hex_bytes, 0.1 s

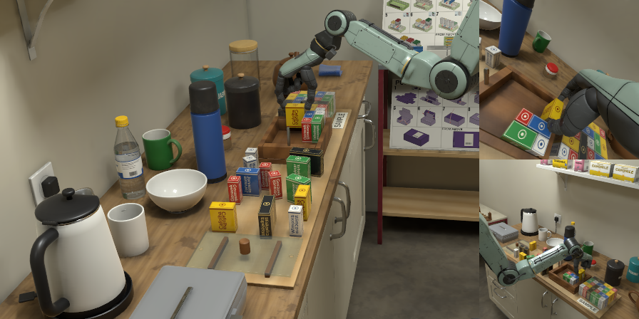R 104 658 1758, -4 100 1, -96 -4 27, 32, tips 20 21 149, 20 90 150, 8 54 76, -14 52 68. Camera 776, -4 42 91, 100 9 0

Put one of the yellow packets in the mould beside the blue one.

801801814800800800BF07FA7D28067FA82D806800800800800800800
